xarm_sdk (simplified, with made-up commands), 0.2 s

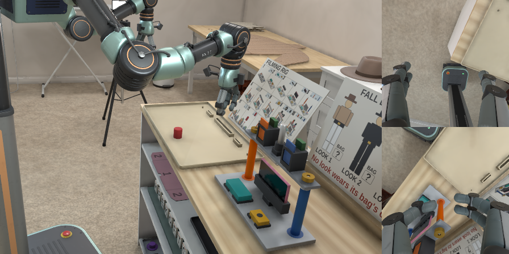R 461 -465 200, 3 3 -100, 88 46 4, 29, tips 0 -24 129, 12 23 131, -12 23 131. L 566 181 217, 0 0 -100, 0 -100 0, 126, tips 0 75 145, 12 -74 147, -12 -74 147. Base. Camera -321 -1269 643, 57 71 -41, 80 -60 8
right.set_servo_cartesian([461.0, -465.0, 200.1, 177.6, -0.5, 117.7])
right.set_gripper_position(197)
right.move_thumb(0.0, -23.7, 129.4)
right.move_index(11.5, 22.6, 130.8)
right.move_middle(-11.5, 22.7, 130.6)
left.set_servo_cartesian([565.8, 180.9, 217.2, 180.0, -0.2, 0.0])
left.set_gripper_position(850)
left.move_thumb(0.0, 75.1, 145.4)
left.move_index(11.5, -74.1, 146.5)
left.move_middle(-11.5, -74.1, 146.5)
base.move(0.0, 0.0, 0.0)

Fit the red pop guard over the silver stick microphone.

right.set_servo_cartesian([463.6, -408.9, 171.7, 177.8, -0.4, 117.1])
right.set_gripper_position(221)
right.move_thumb(0.0, -25.3, 129.4)
right.move_index(11.5, 24.2, 130.7)
right.move_middle(-11.5, 24.7, 130.6)
left.set_servo_cartesian([565.8, 180.8, 217.1, 179.9, -0.3, 0.0])
base.move(-0.1, 0.0, 0.0)
